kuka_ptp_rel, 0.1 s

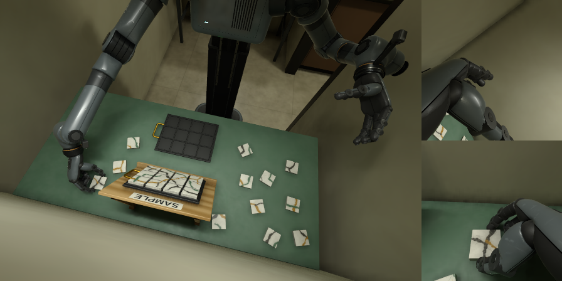R joints 41 36 -22 36 81 -40 1, 710 -382 13, 9 54 -84, 96 -26 -7, 30, tips 17 15 124, 26 79 125, 6 44 72, -13 40 65. L joints -23 39 43 129 -105 45 -94, 477 361 448, 73 -68 -2, -66 -71 24, 96, tips 17 13 122, 29 -106 123, 6 -107 125, -18 -107 121. Torso joints 774. Base. Camera 797 70 825, -42 -5 -91, -23 97 5

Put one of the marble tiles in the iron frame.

R: PTP_REL {A1 0.28, A2 -0.23, A3 0.28, A4 -0.72, A5 0.44, A6 0.19, A7 -0.96}
R: GRIP(15.4)
R: SET_thumb({thumb_x 1.0, thumb_y 2.4, thumb_z -1.1})
R: SET_index({index_x -0.3, index_y -1.8, index_z -1.2})
R: SET_middle({middle_x 0.0, middle_y 0.1, middle_z -2.3})
R: SET_ring({ring_x 0.0, ring_y 0.0, ring_z -1.2})
